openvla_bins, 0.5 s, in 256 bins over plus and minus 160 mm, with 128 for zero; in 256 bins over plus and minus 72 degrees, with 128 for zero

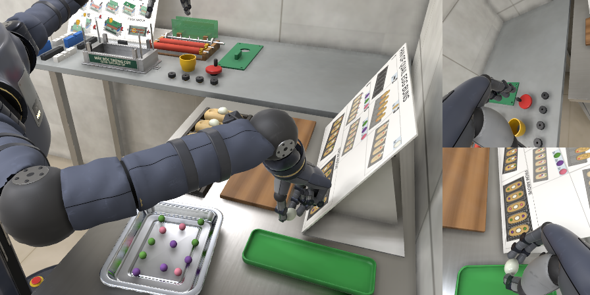R 126 115 748, -8 86 50, 76 -27 59, 21, tips 15 28 124, 24 64 126, 6 65 125, -10 42 60, -22 40 55. L -157 -399 1214, 1 83 56, -96 17 -24, 96, tips 15 12 123, 21 -106 124, 4 -106 125, -13 -107 122, -28 -104 102. Camera 605, -1 -83 -56

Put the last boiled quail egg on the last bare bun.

85 95 178 136 82 89 18 128 128 128 128 128 128 128 128 128 128 128 128 129 129 127 128 128 128 128 128 128 255 128 128 128 128 128 128 128 128 128 128 128 128 128 128 128
